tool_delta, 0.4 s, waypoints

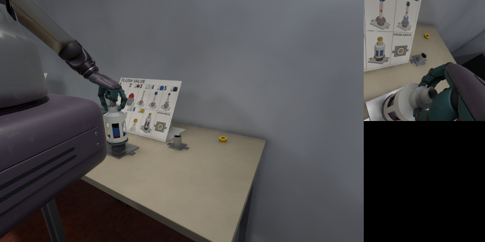R -267 168 673, 0 100 1, 99 0 11, 34, tips 14 22 124, 24 71 125, 6 70 125, -10 43 56, -22 41 51. Base. Camera 1204, 0 32 95, 100 0 0

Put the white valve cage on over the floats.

R501499502500499593485t505520495i498491498m500492497r500500500l500500500 B500500500
